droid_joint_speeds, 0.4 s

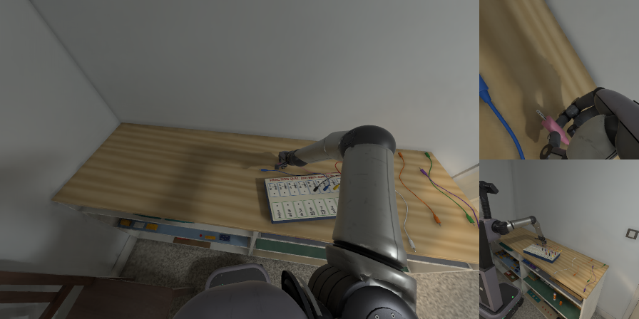R joints 108 31 9 82 -3 8 -28, 574 -289 10, 0 0 -100, 100 -2 0, 0, tips 15 29 89, 16 47 91, 6 36 60, -8 34 53. Torso joints 788. Base. Head -8 52. Camera 125 -12 674, 61 -8 -79, -14 -99 0

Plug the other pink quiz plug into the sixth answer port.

[0.13, 0.00, -0.07, 0.11, -0.01, 0.01, -0.02, 1.00, 0.000, 0.000, 0.000, 0.000, 0.000, 0.000, 0.000, 0.000, -0.006, 0.000, 0.000, -0.004, 0.000, 0.000, 0.000, 0.000, 0.00, 0.00]
